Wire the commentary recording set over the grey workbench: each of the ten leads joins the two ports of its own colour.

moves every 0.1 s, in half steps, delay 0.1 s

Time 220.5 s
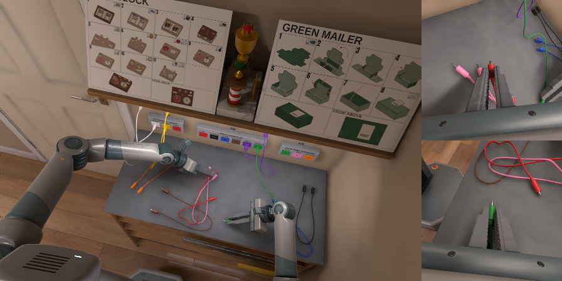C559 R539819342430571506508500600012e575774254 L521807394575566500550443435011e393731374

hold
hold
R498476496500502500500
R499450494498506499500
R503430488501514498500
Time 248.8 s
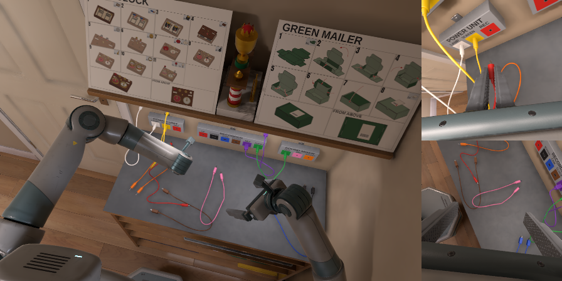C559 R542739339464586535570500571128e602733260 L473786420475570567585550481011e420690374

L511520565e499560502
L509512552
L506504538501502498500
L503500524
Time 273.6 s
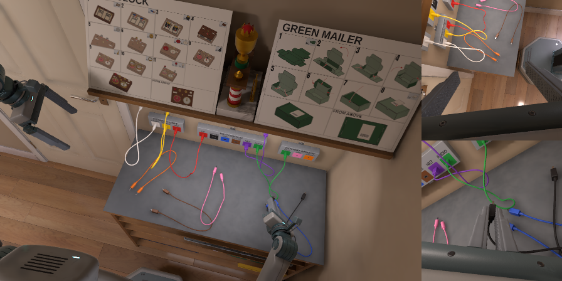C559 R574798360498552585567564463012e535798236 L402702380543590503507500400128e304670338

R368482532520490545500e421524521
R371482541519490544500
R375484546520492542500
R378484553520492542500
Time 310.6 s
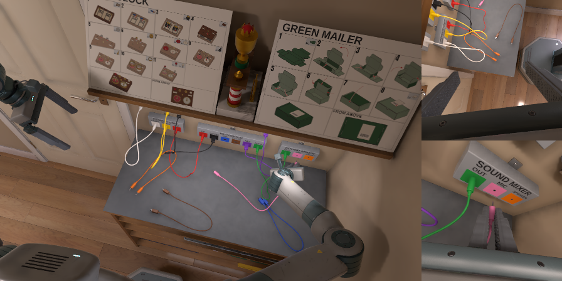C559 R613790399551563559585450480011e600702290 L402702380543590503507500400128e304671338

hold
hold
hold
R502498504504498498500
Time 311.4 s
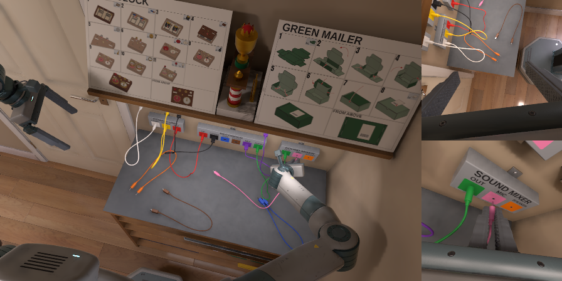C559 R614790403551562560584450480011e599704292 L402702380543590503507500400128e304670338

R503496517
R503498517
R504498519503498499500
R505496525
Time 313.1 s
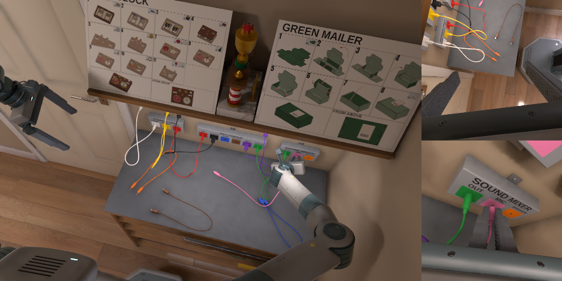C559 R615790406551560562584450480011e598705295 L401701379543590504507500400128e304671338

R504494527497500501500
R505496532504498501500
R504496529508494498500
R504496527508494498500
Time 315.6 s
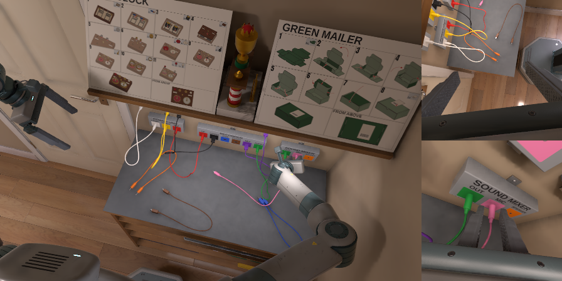C559 R612787403551562560584450481030e600702290 L402702380543590503507500400128e304671338

R437440422502482511500e535464412
R422444419502476516500
R403452425501470520500
R385460435500468522500
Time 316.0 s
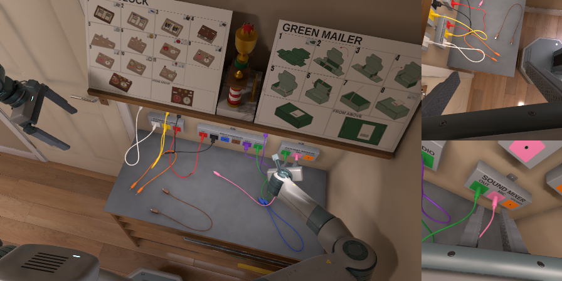C559 R601777390540564566589456489030e606696273 L402702380543590503507500400128e304671338

R369474451502466523500
R359490466502466523505e505498472
R354506481502466523500e497502501
R353518493502466523500e495504526
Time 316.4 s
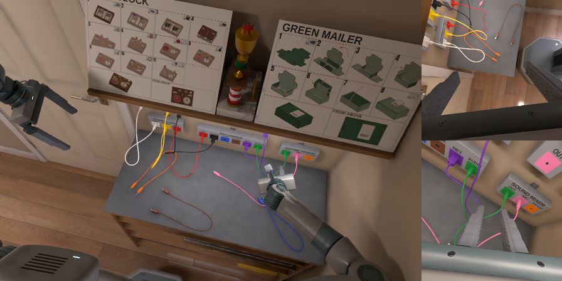C559 R579773382517567572594468507035e607696266 L402702380543590503507500400128e304671338

R355532504502466523500
R360542512502466523500
R367556522502466523500
R377566529502466523500
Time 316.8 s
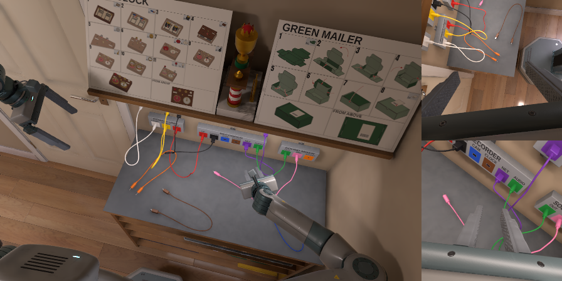C559 R551780384491567574594482528035e606699274 L402702380543590503507500400128e304671338

R392580536502468523500e473550576
R406590540502468523500
R428598543501468520500
R448596542502470518500
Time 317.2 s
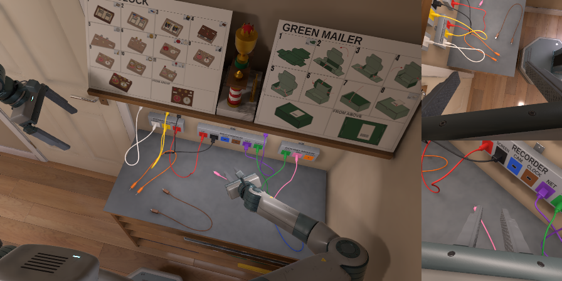C559 R535793390471564571589492544035e601709286 L402702380543590503507500400128e304671338

R468580534502476516500
R483558522502484511500
R494532513501492506500
hold
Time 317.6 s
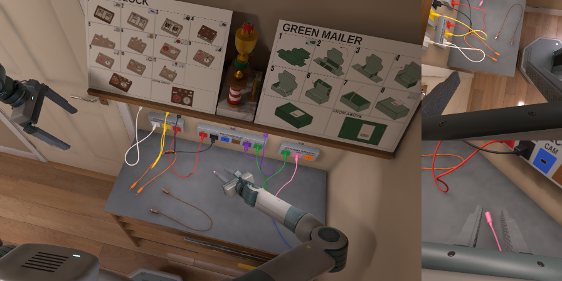C559 R529807396455560566583500556035e597717293 L402702380543590503507500400128e304671338

hold
R501498498500500500500
hold
hold
R494512506
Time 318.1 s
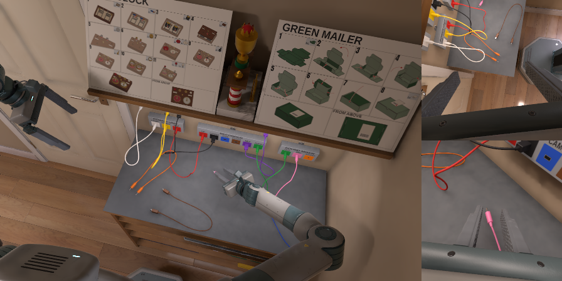C559 R529808396455560566582500557035e596717293 L402702380543590503507500400128e304671338

R488526514500498500500
R483538518
R486538517
R491538511500498500500
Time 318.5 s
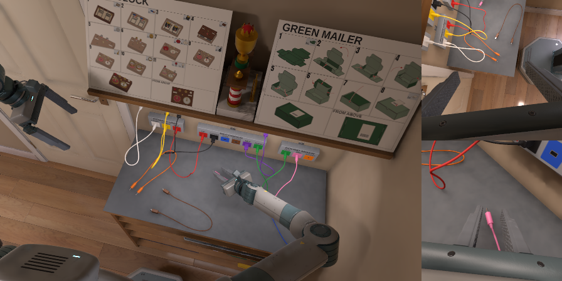C559 R527813399454560565582500558035e593722297 L402702380543590503507500400128e304671338

R496534507
R496526502
R497518501
hold
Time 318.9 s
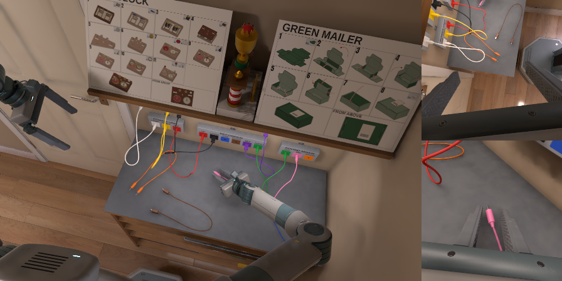C559 R526819400453560565581500558035e591726298 L402702380543590503507500400128e304671338

R500502500
hold
R499500497500500500465
hold
hold
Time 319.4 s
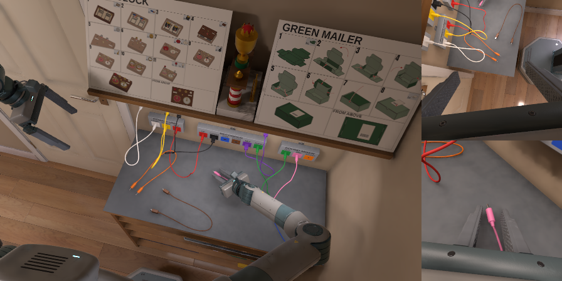C559 R526819401454560565581500558018e591726298 L402702380543590503507500400128e304671338

hold
hold
hold
R499476494500502500500
R501450488501504498500
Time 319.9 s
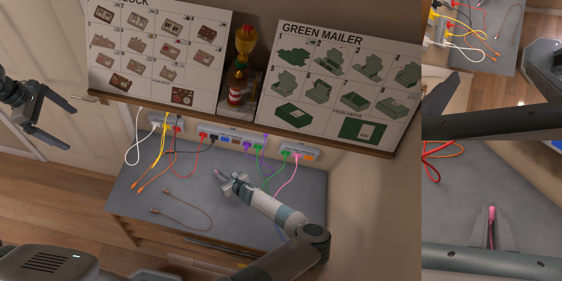C559 R526819400454560565581500558012e591726298 L402702380543590503507500400128e304671338

R508426474502512494500
R514422454501518488500
R527422434501528481500e539468435
R543424425500534478500e536470432
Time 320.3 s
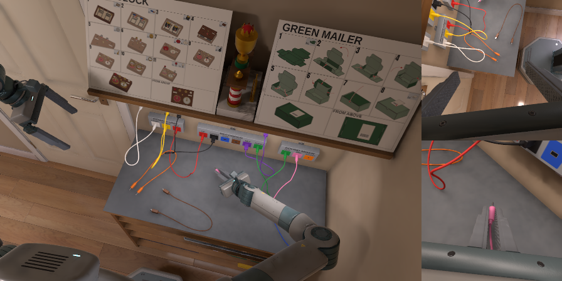C559 R528808395462562568586496551012e597720290 L402702380543590503507500400128e304671338

R559422426502538475500e532472435
R572422433502538475500e527468441 Le503494499
R585422441501538474500
R592422449501540474500
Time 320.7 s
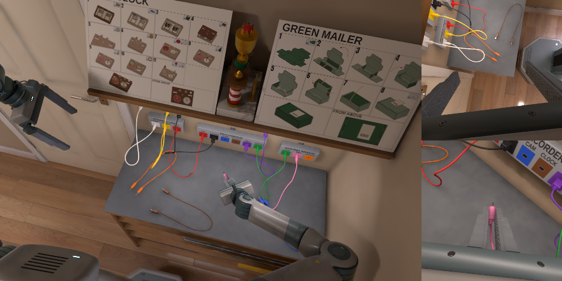C559 R538794383487565575593482531012e603714278 L402702380543590503507500400128e304670338

R599422456501540474500
R603422461501540474500
R609422470501540474500e507470483
R609422477501542474500e506468494
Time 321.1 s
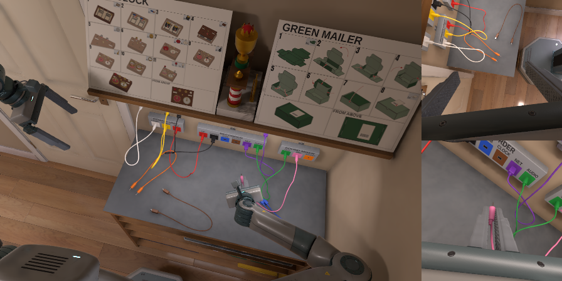C559 R557779375518564574594466506012e606709271 L402702380543590503507500400128e304670338

R613424486501540474500e502472501
R613424496501538477500e501476503
R615426512501530481500e501474498
R612430527500522486500e503472495
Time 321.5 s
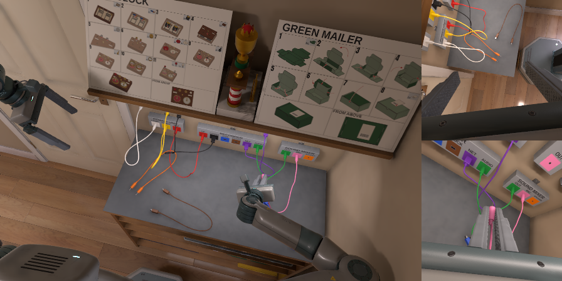C559 R575768373541560568588455487012e606704270 L402702380543590503507500400128e304670338

R606436547e501470498
R595444566501506496500
R580456585
R564468596
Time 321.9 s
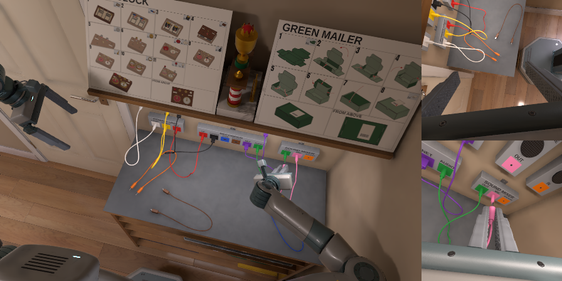C559 R593757382549558565585450481012e606699270 L402702380543590503507500400128e304670338

R543480594
R528488584
R516494562
R509498540
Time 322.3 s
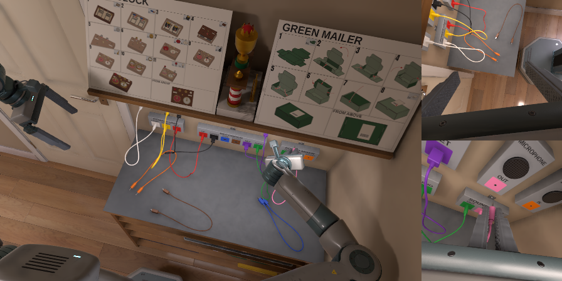C559 R601754398549558565585450481012e604699280 L402702380543590503507500400128e304670338

R502498518
R500498507
hold
R498498499
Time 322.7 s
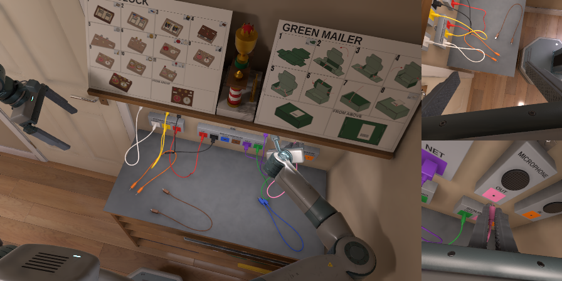C559 R602754402549558565585450481012e603699282 L402702380543590503507500400128e304670338

hold
hold
hold
hold
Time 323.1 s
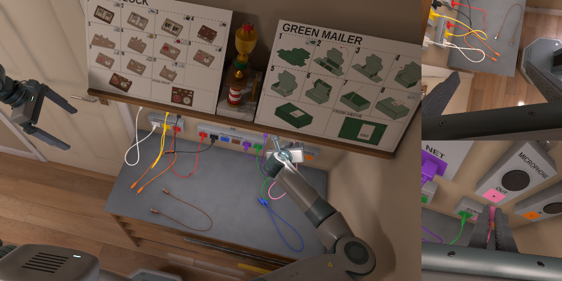C559 R602754402549558565585450481012e603699282 L402702380543590503507500400128e304670338

hold
R499498497
hold
hold
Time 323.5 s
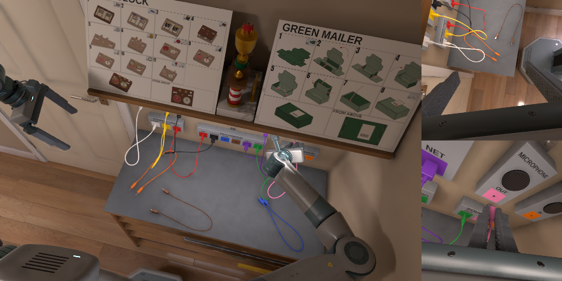C559 R602754402549558565585450481012e603699282 L402702380543590503507500400128e304670338

hold
hold
R499498497504498498500
R501498498507498497500
R502498501
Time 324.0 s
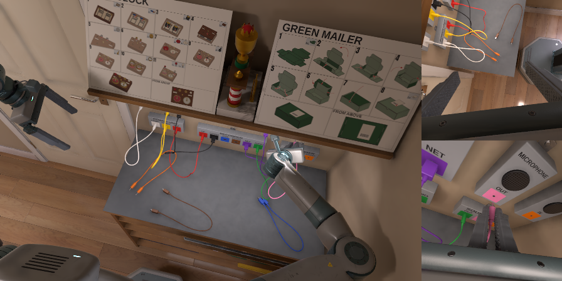C559 R602754402549557566584450480012e604700281 L402702380543590503507500400128e304670338

R503498507e497498508
R504498512e496496514
R504498515e493492522
R503498517e493496522
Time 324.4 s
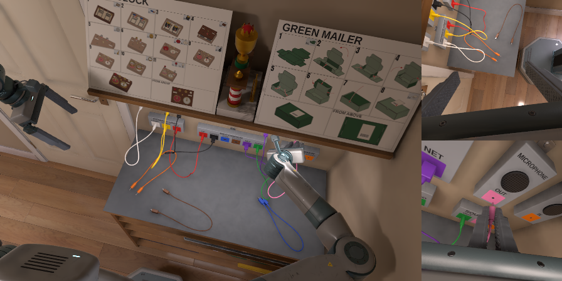C559 R603754404549556567584450480012e603699282 L402702380543590503507500400128e304670338

R502496518e493502517
R503496517e494502516
R503498517501498498500
R503498517503498499500
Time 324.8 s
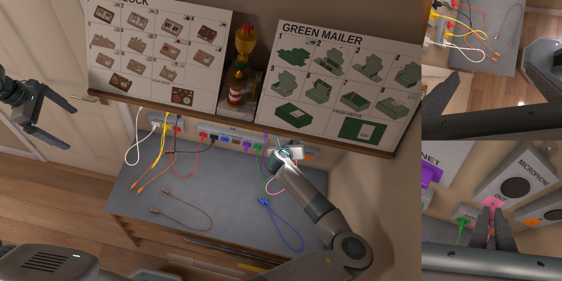C559 R603755407549556567584450480012e602699285 L402702380543590503507500400128e304670338

R504496519504498498500
R504496519
R505496518504498498500
R503496517
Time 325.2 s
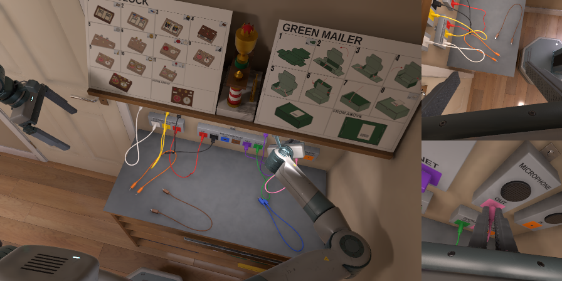C559 R604755409549555567584450481012e602699286 L402701380543590504507500400128e304670338

hold
hold
hold
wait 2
R501496506502500501500
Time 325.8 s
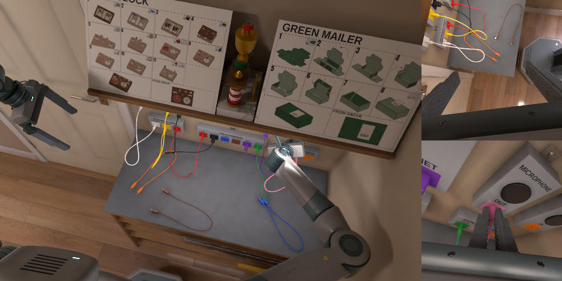C559 R604755410549555568584450480012e601700287 L402702380543590504507500400128e304670338

R499496502
R498496496500500500500
R497496493500500500500
R496494492
hold
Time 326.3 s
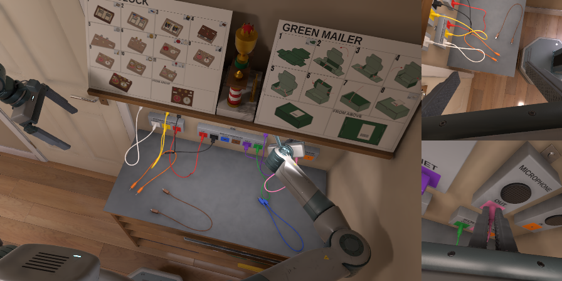C559 R604755410549555568584450480012e602699286 L402702381543590503507500400128e304670338

hold
R494496494500500500523
hold
hold
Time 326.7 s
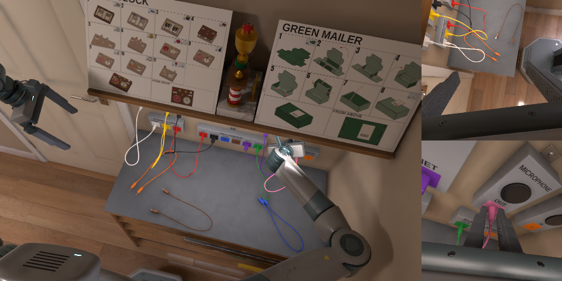C559 R604754409549555568584450480035e602699286 L402702380543590503507500400128e303670338

hold
R499496494
R489486481
R475472462
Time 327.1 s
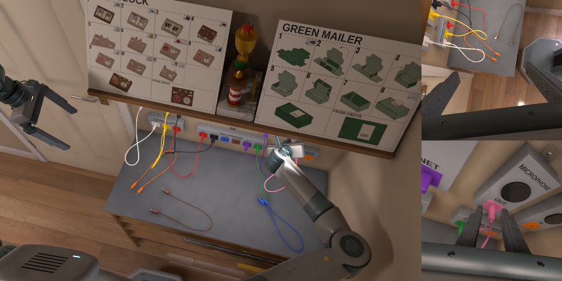C559 R603754408549555567584450480035e602699285 L402702380543590503507500400128e304670338

R454466443499496502500
R439470433497488505500e517484453
R419486427497478508500e518486445
R403504425495472511500
